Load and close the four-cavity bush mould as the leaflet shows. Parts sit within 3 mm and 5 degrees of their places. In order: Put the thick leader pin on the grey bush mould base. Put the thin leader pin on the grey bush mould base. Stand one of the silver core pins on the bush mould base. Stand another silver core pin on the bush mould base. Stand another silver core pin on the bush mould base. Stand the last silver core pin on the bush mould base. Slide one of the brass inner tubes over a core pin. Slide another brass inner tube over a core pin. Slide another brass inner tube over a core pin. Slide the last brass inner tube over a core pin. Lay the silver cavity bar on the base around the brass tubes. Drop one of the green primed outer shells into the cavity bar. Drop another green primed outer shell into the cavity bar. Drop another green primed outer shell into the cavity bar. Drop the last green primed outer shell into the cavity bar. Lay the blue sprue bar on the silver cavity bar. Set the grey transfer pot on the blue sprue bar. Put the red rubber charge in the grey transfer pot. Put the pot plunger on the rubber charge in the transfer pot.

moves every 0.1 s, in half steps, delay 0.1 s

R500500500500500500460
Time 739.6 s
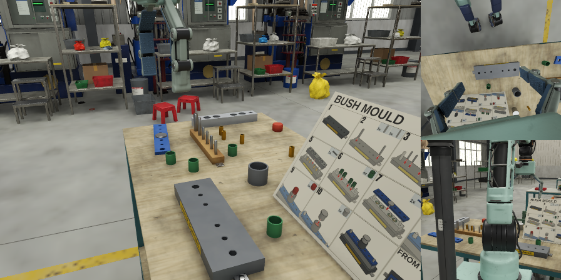C522 R480523371499600500454500589138e399449338

R500506509500496500460
R499516522500490500460
R499532542500482500460
R496546561500472500460
R497554573500468500460
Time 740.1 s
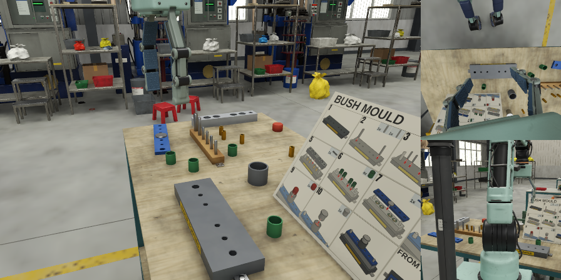C522 R480529379499600500442500582087e401450342

R496560580500464500460
R496560580501464497465
R496560580501464497500
R496558580502464499500
R497560582502464499500
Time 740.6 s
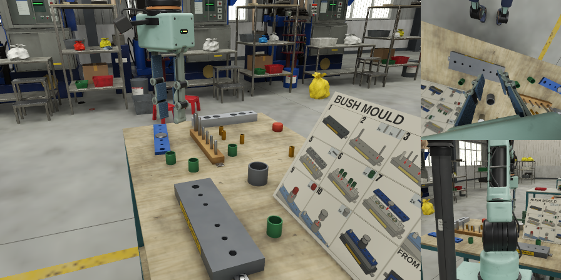C522 R479546401500600499418500558038e409455352

R498560580502464499500
R496560580502464499500
R497560578500466500500
R496560580502464499500
R498558580502464499500
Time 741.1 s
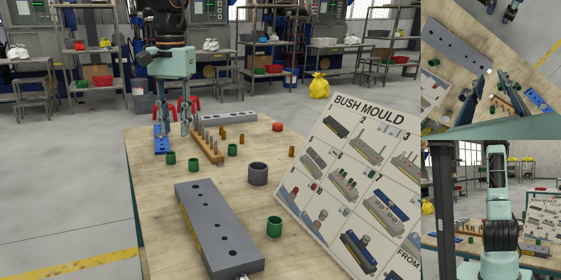C522 R478562423499600499404500527038e418464366

R496554571502468499500
R496544561502474499500
R499532542502480499500
R499520527502486499500
R499510513
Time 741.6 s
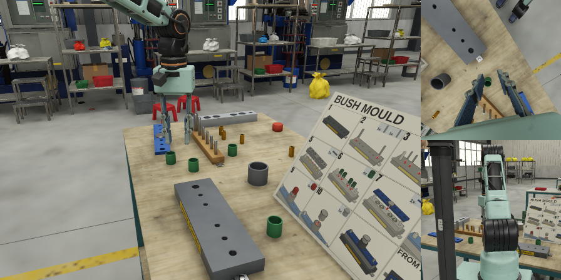C522 R477573437500600500400500505038e423473375

R499504507502498499500
hold
R500500500
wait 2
B500501500
B501503499
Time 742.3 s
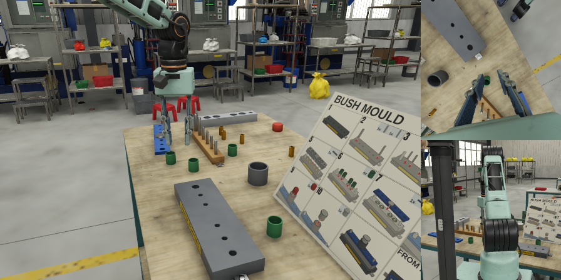C522 R477574438500600500400500504038e423473375

B502506498
B503510498
B504514497
B505517496
B506519496
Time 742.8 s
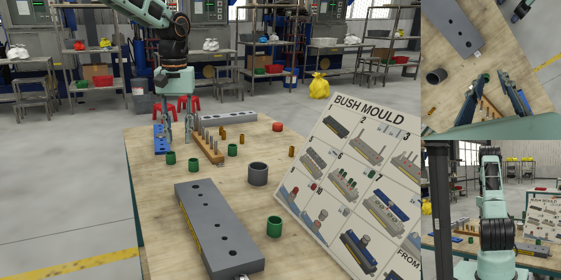C522 R477573442500600500400500505038e422473381

B507522495
B508524494
B508527493
B509530493
B510532493
